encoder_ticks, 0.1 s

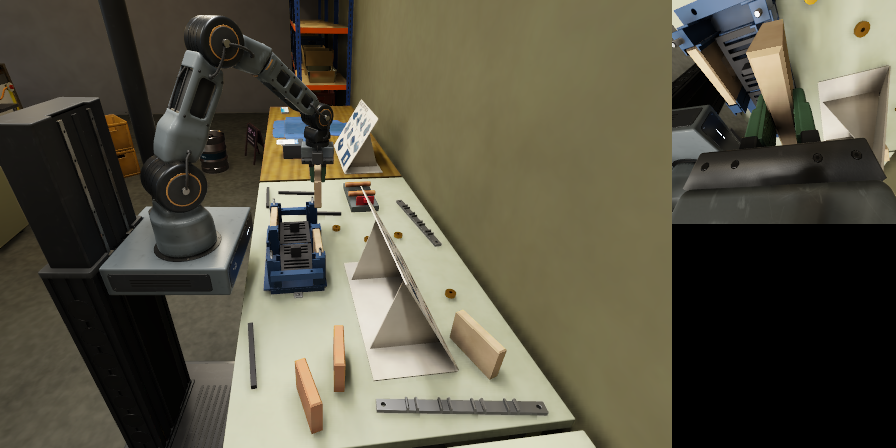R joints -41 21 111 0 49 -50, 377 278 240, 0 0 -100, 100 2 0, 22. Torso joints 579. Base. Camera 407 -754 682, 2 86 -51, 100 -2 2
1580,2283,3306,2051,2601,1476,22,579,0,0,2048

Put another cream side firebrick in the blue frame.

1572,2280,3342,2044,2571,1442,0,579,0,0,2048
